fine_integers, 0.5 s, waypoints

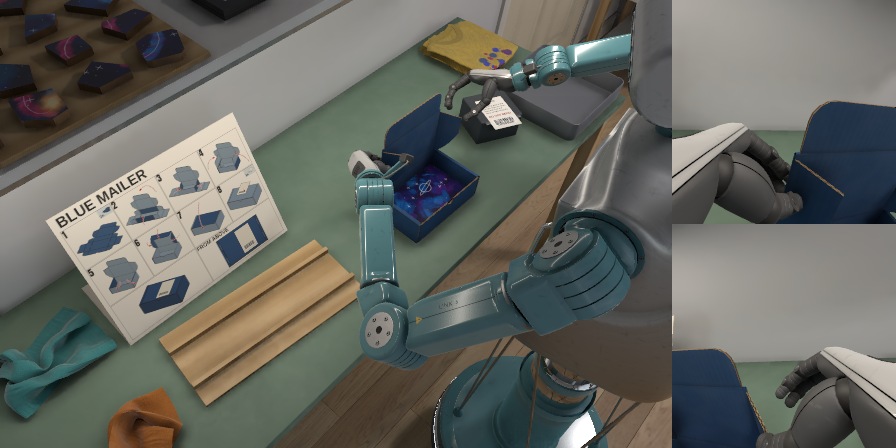R 488 -244 958, 18 76 -63, 98 -21 2, 42, tips 15 19 124, 21 75 125, 4 75 125. L 533 -8 927, -5 -79 -61, -100 6 0, 5, tips 14 -36 124, 21 -56 125, 4 -57 126. Base. Camera 36 785 1856, 39 -50 -77, -78 -63 1
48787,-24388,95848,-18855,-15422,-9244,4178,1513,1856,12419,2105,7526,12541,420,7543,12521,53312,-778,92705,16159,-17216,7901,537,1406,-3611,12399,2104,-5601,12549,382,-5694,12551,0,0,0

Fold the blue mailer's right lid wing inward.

49484,-24715,95907,-17709,-16261,-8979,4178,1523,1796,12408,2104,7493,12540,416,7593,12525,53305,-797,92696,16160,-17208,7900,0,1495,-3747,12359,2119,-5438,12455,397,-5494,12474,-24,-5,0
